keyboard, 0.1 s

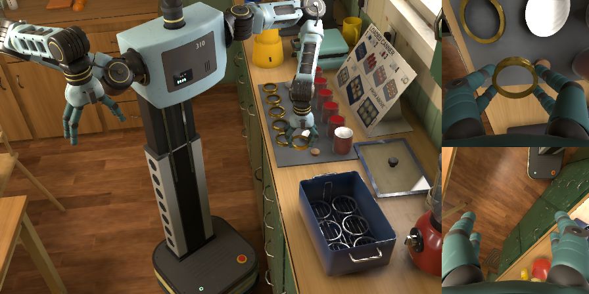R -364 671 901, 0 100 0, 78 0 63, 112, tips 19 -66 131, 19 66 131, -19 66 131, -19 -66 131. L 209 1098 1298, 0 100 0, 100 0 -3, 53, tips 19 34 130, 19 -36 131, -19 -36 131, -19 35 131. Base. Camera 2081, -5 65 76, 100 8 0

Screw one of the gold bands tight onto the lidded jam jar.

L> d22 r13 w1 q4 x15
